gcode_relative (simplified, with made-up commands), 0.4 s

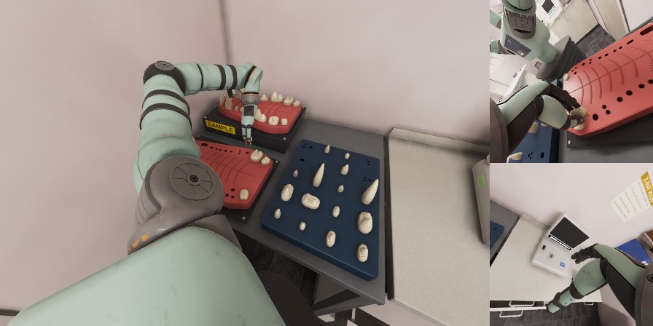R 429 -172 489, 0 0 -100, 100 0 0, 81, tips 13 -10 103, 18 89 104, 3 90 105. L 328 514 81, 1 0 -100, 58 81 0, 10, tips 12 -27 105, 20 -49 106, 5 -51 105. Base. Head 58 44. Camera 68 72 468, 33 62 -71, 85 -52 -5

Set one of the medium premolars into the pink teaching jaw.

T2 G91 G1 X-59.0 Y52.9 Z-5.3 A0.0 B0.2 C-11.7 S0.0
